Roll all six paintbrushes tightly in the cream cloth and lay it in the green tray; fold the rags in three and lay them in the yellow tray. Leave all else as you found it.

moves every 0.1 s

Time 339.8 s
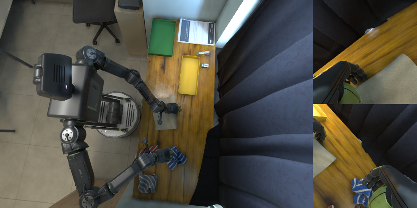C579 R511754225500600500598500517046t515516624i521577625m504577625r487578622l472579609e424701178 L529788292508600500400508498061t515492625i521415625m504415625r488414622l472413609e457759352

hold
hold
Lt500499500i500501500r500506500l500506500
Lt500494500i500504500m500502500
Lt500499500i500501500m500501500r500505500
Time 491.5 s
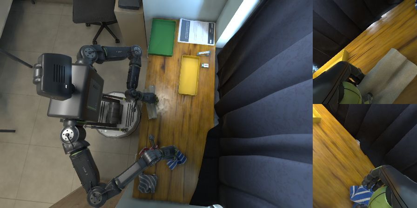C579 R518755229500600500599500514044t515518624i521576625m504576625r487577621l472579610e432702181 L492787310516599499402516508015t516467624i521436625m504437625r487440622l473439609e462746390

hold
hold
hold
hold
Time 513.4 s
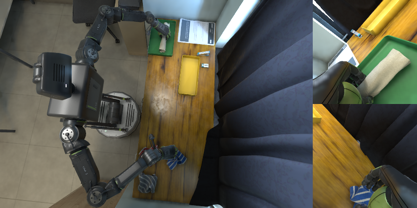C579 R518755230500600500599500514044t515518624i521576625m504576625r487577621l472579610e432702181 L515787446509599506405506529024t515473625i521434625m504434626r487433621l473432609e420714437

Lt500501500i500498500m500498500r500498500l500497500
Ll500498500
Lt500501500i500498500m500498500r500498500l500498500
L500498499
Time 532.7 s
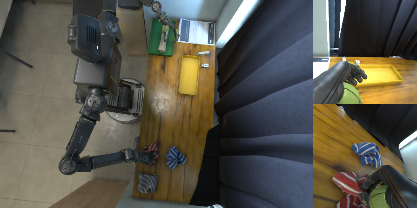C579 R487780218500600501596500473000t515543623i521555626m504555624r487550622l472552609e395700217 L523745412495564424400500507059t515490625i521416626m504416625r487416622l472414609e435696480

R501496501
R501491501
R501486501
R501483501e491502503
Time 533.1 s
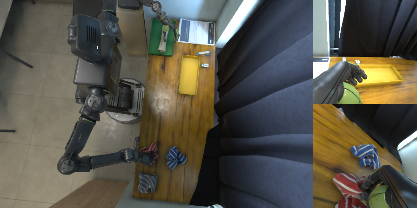C579 R487776218500600500596500473000t515543623i521555626m504555624r487550622l472552609e394699217 L523745412495564424400500507059t515490625i521416626m504416625r487416622l472414609e435696480

R501479502e492502503
R501475503500500499500
R502470503
R503466504
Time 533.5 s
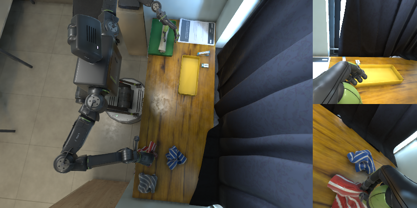C579 R488765219501600500596499472000t515543623i521555626m504555624r487550622l472552609e391699219 L523745412495564424400500507059t515490625i521416626m504416625r487416622l472414609e435696480

R503465506
R504466508499500500500
R506467512499499500500
R507469516500498501500e508503497
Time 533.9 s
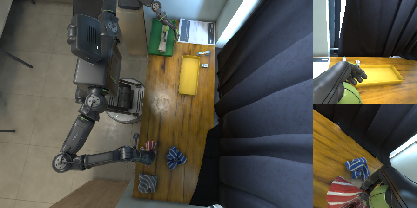C579 R490750224501600500596499473000t515543623i521555626m504555624r487550622l472552609e390699219 L523745412495564423400500507059t515490625i521416626m504416625r487416622l472414609e435696480

R508472519500497501500e510505495
R509475522500496500500
R510476525500496500500 L501499501
R510479526500496500500
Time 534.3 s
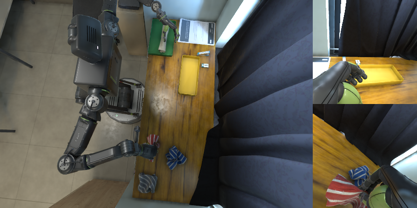C579 R493739234500600499598499478000t515543623i521555626m504555624r487550622l472552609e396700217 L524745413495564424400500507059t515490625i521416626m504416625r487416622l472414609e434696480

R510479527500496500500
R510480527500496500500
R510480527501496500500
R510479527501496500500
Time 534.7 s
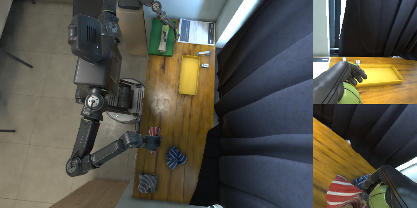C579 R497731245501600500599499484000t515543623i521555626m504555624r487550622l472552609e406700214 L524745413495564424400500507059t515490625i521416626m504416625r487416622l472414609e434696480

R510479527500495500500
R510481528500495500500
R510483529500496500500
R510484530500496500500
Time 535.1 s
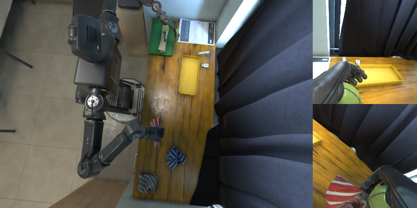C579 R501724256501600500600499490000t515543623i521555626m504555624r487550622l472552609e420700212 L524745413495564424400500507059t515490625i521416626m504416625r487416622l472414609e434696480

R510486531500496500500
R510488531500496500500
R510491532500497500500e538494505
R510493532500497500500e537490508
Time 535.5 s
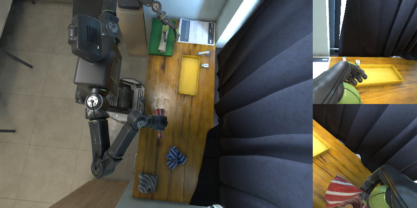C579 R505719270501600500600499496000t515543623i521555626m504555624r487550622l472552609e437698214 L524745413495564424400500507059t515490625i521416626m504416625r487416622l472414609e434696480

R510494533500496500500e538492510
R509496533500496500500e537493512
R509497534501497500500
R508496533501497500500
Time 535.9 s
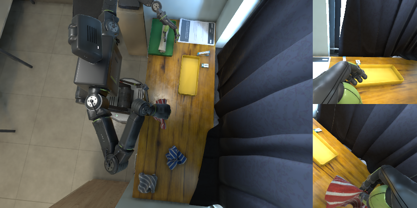C579 R510717286500600500600500501000t515543623i521555626m504555624r487550622l472552609e453694219 L524745413495564424400500507059t515490625i521416626m504416625r487416622l472414609e434696480

R509495533500497500500
R509496533500497499500
R508497534500496499500
R508496533500496500500
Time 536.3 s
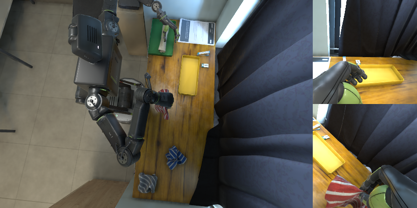C579 R513716299501600500600499506000t515543623i521555626m504555624r487550622l472552609e468691227 L524745413495564423400500507059t515490625i521416626m504416625r487416622l472414609e434696480

R509496533500497500500
R509496533501497500500
R508496533501496500500
R508495532500497499500
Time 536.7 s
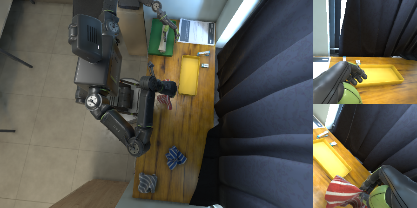C579 R518714316500600500599500512000t515544623i521555626m504555624r487550622l472552609e480688239 L524745413495564423400500507059t515490625i521416626m504416625r487416622l472414609e434696480

R508496532500497499500
R508496532500497500500
R507496529501497500500
R506496525501497499500
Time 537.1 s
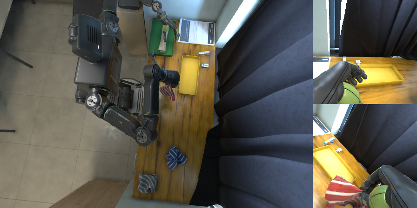C579 R522713329500600500599500516000t515544623i521555626m504555624r487550622l472552609e488686250 L524745413495564423400500507059t515490625i521416626m504416625r487416622l472414609e434696480

R504497521
R503497517500498500500
R503498512500498500500
R502498508
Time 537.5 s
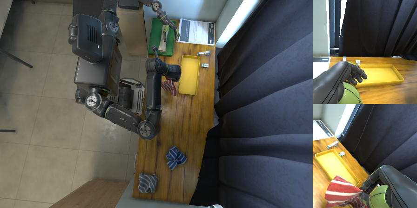C579 R524712336500600500598500519000t515544623i521555626m504555624r487550622l472552609e492684257 L524745413495564423400500507059t515490625i521416626m504416625r487416622l472414609e434696480

R500499504
hold
hold
hold
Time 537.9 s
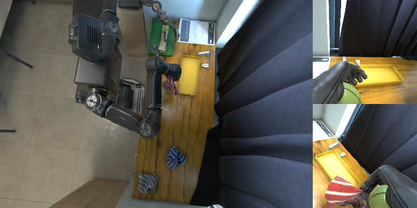C579 R524712337501600500598499519000t515544623i521555626m504555624r487550622l472552609e492684258 L524745413495564423400500507059t515490625i521416626m504416625r487416622l472414609e434696480

hold
hold
hold
R498498498
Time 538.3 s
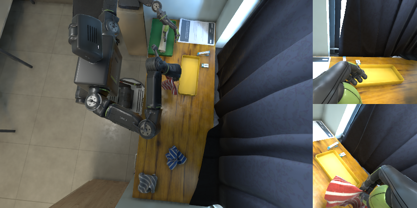C579 R524712337501600500598499519000t515544623i521555626m504555624r487550622l472552609e492684258 L524745413495564423400500507059t515490625i521416626m504416625r487416622l472414609e434696480

R497498498
R498498498
hold
hold
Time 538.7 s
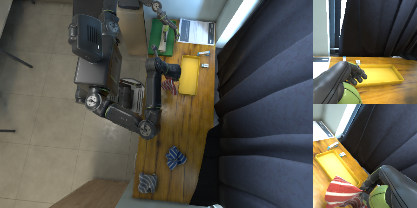C579 R523712337501600500598499519000t515544623i521555626m504555624r487550622l472552609e492684258 L524745413495564423400500507059t515490625i521416626m504416625r487416622l472414609e434696480

hold
hold
hold
hold
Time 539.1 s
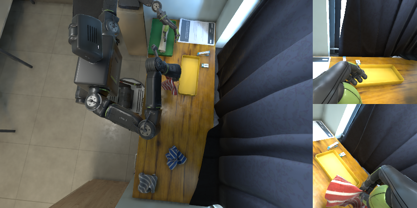C579 R523712337501600500598499519000t515544623i521555626m504555624r487550622l472552609e492684258 L524745413495564423400500507059t515490625i521416626m504416625r487416622l472414609e434696480

hold
hold
hold
hold
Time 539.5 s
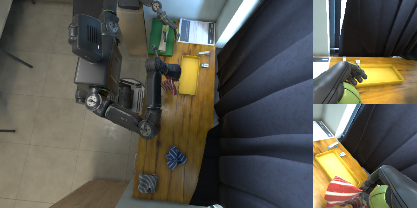C579 R523712337501600500598499519000t515544623i521555626m504555624r487550622l472552609e492684258 L524745413495564423400500507059t515490625i521416626m504416625r487416622l472414609e434696480

hold
hold
hold
hold
hold
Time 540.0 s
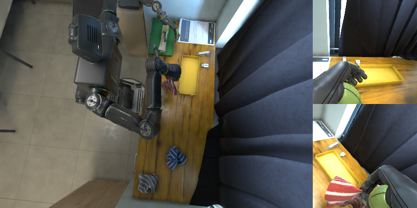C579 R523712337501600500598499519000t515544623i521555626m504555624r487550622l472552609e492684258 L524745413495564423400500507059t515490625i521416626m504416625r487416622l472414609e434696480

hold
R498501502
R498503505500499500500
R499505509
R499506513500499500500
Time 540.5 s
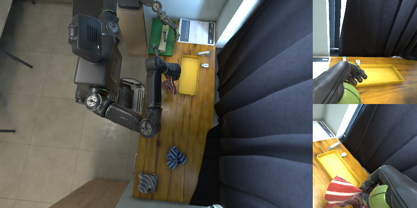C579 R523713339501600500598500519000t515544623i521555626m504555624r487550622l472552609e493685260 L524745413495564423400500507059t515490625i521416626m504416625r487416622l472414609e434696480

R499508517500498500500
R498510519500498500500
R498510520500498500500
R498510520501498500500
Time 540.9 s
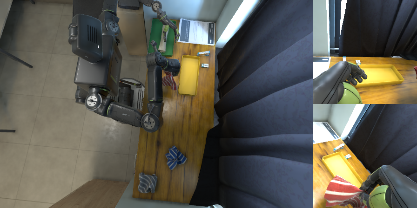C579 R523717348500600500598500522000t515544623i521555626m504555624r487550622l472552609e496686267 L524745413495564423400500507059t515490625i521416626m504416625r487416622l472414609e434696480

R498511520501498500500
R499511520500498500500
R499510520500498500500
R498510520500498500500
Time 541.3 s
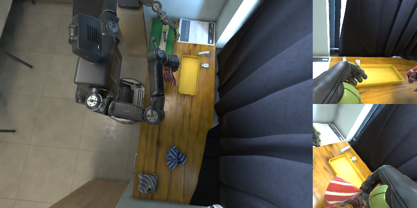C579 R523723357500600500597500525000t515544623i521555626m504555624r487550622l472552609e498688274 L524745413495564423400500507059t515490625i521416626m504416625r487416622l472414609e434696480

R498509517501498500500
R499507514501498500500
R499505510
R498503507
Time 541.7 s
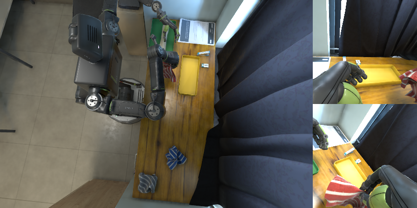C579 R523726364499600500596501527000t515544623i521555626m504555624r487550622l472552609e500689280 L524745413495564423400500507059t515490625i521416626m504416625r487416622l472414609e434696480

R499501503
hold
hold
hold
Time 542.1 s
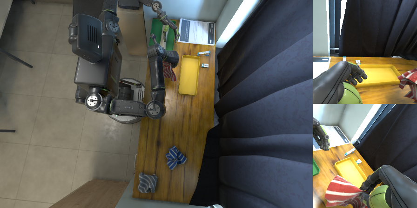C579 R523727365500600500596500527000t515544623i521555626m504555624r487550622l472552609e500689281 L524745413495564423400500507059t515490625i521416626m504416625r487416622l472414609e434696480

hold
hold
hold
hold
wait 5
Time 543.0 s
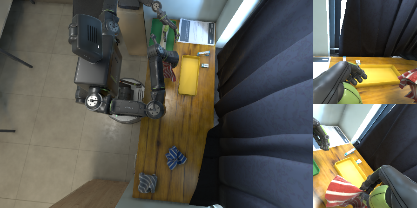C579 R523727365500600500596500527000t515544623i521555626m504555624r487550622l472552609e500689281 L524745413495564423400500507059t515490625i521416626m504416625r487416622l472414609e434696480

L499499496498501500500
L500499493495502501500t500499500r500501500l500501500
L501500490493504502500t500495500i500503500m500502500
L502501488491505502500t500496500m500503500r500503500l500503500
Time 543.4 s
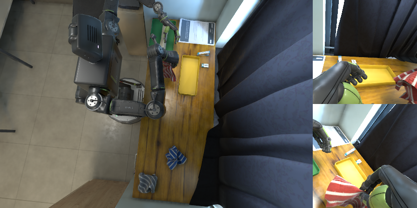C579 R523727365500600500596500527000t515544623i521555626m504555624r487550622l472552609e500689281 L524745410490558419401499511056t515488625i521418626m504417625r487417622l472415609e436699480

L502502485487506503500t500497500i500502500m500502500
L502501482485507504500t500498500i500503500m500504500r500504500l500503500
L502501481485508504500t500497500i500502500m500501500l500502500
L502502480485508504500t500496500i500504500m500505500r500504500l500503500e519527494
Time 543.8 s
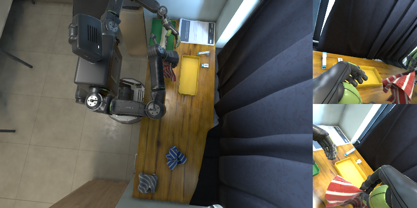C579 R523727365500600500596500527000t515544623i521555626m504555624r487550622l472552609e500689281 L525745402478538410403497522049t515485625i521421626m504420625r487421622l472419610e444706479

L502502480484507504500i500502500m500501500l500503500e515534493
L502503481484507504500t500497500i500505500m500505500r500504500l500503500e515539490
L502502481484507504500t500497500i500502500m500501500l500503500e513539488
L502502481485507504500t500493499i500504499m500503499r500503500l500503500e514539485
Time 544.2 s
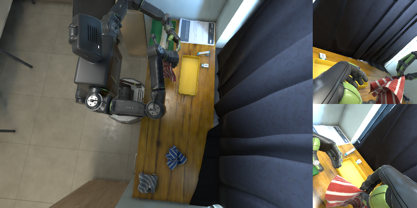C579 R523727365500600500596500527000t515544623i521555626m504555624r487550622l472552609e500689281 L526746394467514407406498533042t516481625i521425626m504424625r487425622l472422609e450722475

L502502483487506504500t500499500i500501500m500501500e512536484
L501501485489505503500t500496499i500504500m500502500r500502500l500502500e509531485
L500501489491504502500t499500500i500500501m501500500e507523487
L500500492494503501500t500494499i500503499m500501499e505516490
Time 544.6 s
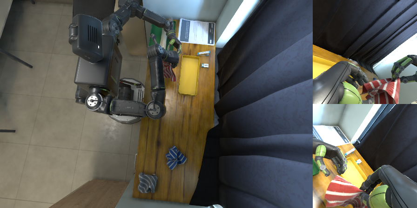C579 R523727365500600500596500527000t515544623i521555626m504555624r487550622l472552609e500689281 L527746389460498408408500540036t515477624i521427626m504426625r487427622l472425609e454735469

L500499495t500499500i500501500m500501500
Lt500502501i500501500m500502501
L499499499500500500500i500499501
Li500499500m500501500
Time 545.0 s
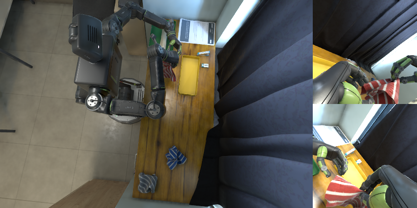C579 R523727365500600500596500527000t515544623i521555626m504555624r487550622l472552609e500689281 L527746388459497409409500541036t515478625i521428626m504427626r487427622l472425609e455737468

hold
L498499498
L497499496t500499500i500501500m500501500l500501500e498505498
L497498494e498507497
L496498492t500498499r500501500l500502500e498507497
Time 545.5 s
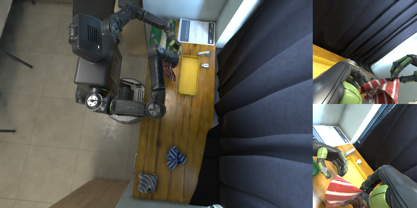C579 R523727365500600500596500527000t515544623i521555626m504555624r487550622l472552609e500689281 L526746387459497409409500541035t515478625i521428625m504428625r487427622l472425609e454739467

L495499491i500501500m500501500e498506498
L494499490r500502500e497507497
L494498489t500495500i500503500m500501500e497507497
L494498489t500501500i500501500l500501500e498506497
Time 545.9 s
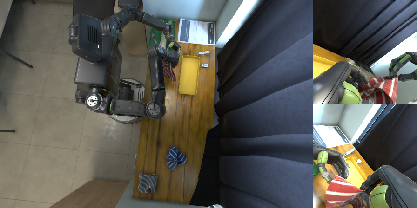C579 R523727365500600500596500527000t515544623i521555626m504555624r487550622l472552609e500689281 L524746383459497409409500541031t515476624i521430625m504429625r487429622l472427609e453741466

L495499490t500497500i500503500m500502500e498506497
L496499492t500501500i500501500m500501500r500501500l500501500e498507496
L496499493i501500500e498507496
L497499495i500499500
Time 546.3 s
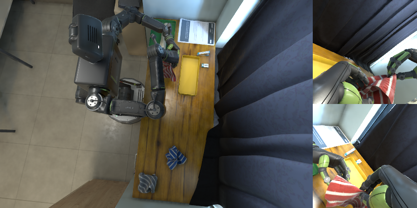C579 R523727365500600500596500527000t515544623i521555626m504555624r487550622l472552609e500689281 L523746380459497409409500541029t515475624i521432625m504431625r487430622l472428609e452744465

hold
hold
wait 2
L499498499
L498498498
